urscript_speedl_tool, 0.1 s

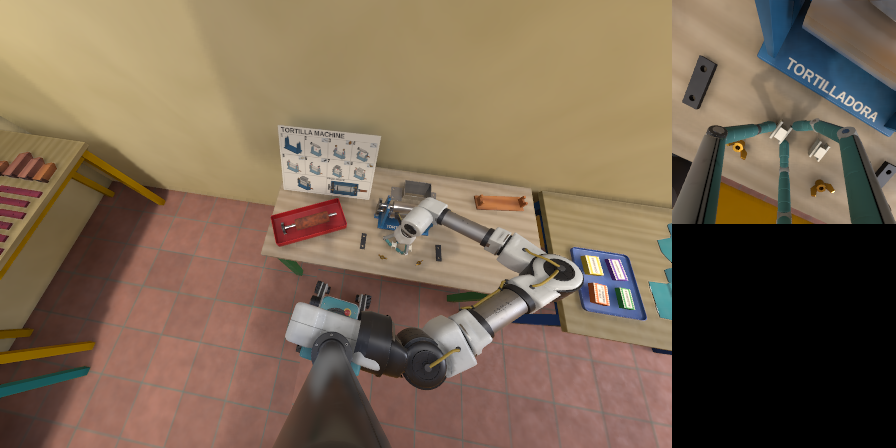R 267 996 280, 0 100 0, 99 0 -17, 27, tips 0 -21 199, 18 11 199, -16 10 199. Base. Camera 1016, 0 93 36, 100 1 0

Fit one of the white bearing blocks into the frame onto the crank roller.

speedl(in_tool([0.009, -0.010, -0.189, 0.00, 0.00, 0.00]), a=5)
rq_move(219)
set_thumb([0.000, 0.000, 0.000])
set_index([0.000, 0.000, 0.000])
set_middle([0.000, 0.000, 0.000])
set_base([0.000, 0.000, 0.00])
